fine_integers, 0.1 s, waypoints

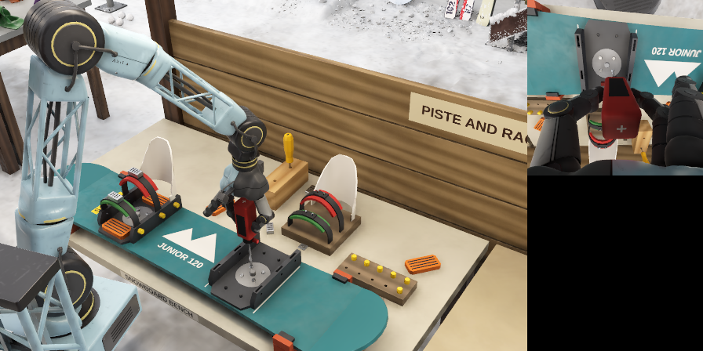R 466 -265 219, 0 5 -100, 27 96 5, 34, tips 0 -27 174, 30 106 172, 0 30 178, -30 95 176. Base. Camera -652 -810 1239, 75 33 -58, 36 -93 -6
46630,-26466,21878,-4348,-31064,-823,3419,0,-2746,17389,3034,10614,17153,0,3003,17790,-3034,9503,17636,0,0,0

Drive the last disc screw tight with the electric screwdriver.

46614,-26458,22589,-4475,-30966,-810,2021,0,642,15894,3034,10817,17052,0,-2592,14724,-3034,9466,17653,2,0,3
